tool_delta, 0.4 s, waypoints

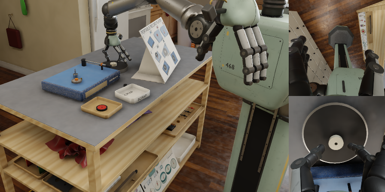R -166 514 1481, 4 100 -2, 90 -5 -44, 49, tips 0 -35 145, 23 98 133, 0 32 146, -23 96 135. L 183 193 548, 0 100 0, -58 0 82, 126, tips 0 76 145, 23 -74 147, 0 -74 147, -23 -74 147. Camera 573, 1 45 89, 100 -3 0

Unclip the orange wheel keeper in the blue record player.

R500500501500500499505t500496502i500504496m500506502r500506496 L500500500
